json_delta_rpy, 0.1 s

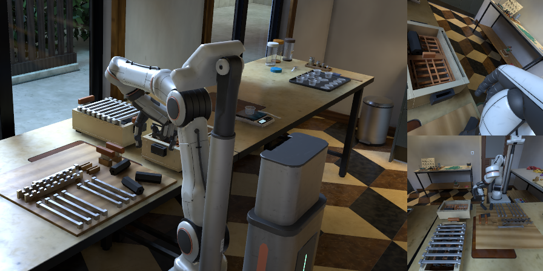R 465 -295 131, 4 1 -100, -80 -60 -4, 61, tips 21 10 177, 21 123 178, 9 62 106, -14 57 94, -30 56 84. Base. Camera -575 1061 867, 49 -79 -38, -83 -55 8

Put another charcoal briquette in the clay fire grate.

{"arm": {"position": {"x": -3.5, "y": 13.4, "z": -13.3}, "rotation": {"roll": 0.0, "pitch": -0.1, "yaw": -2.4}, "grip": 0.44}}
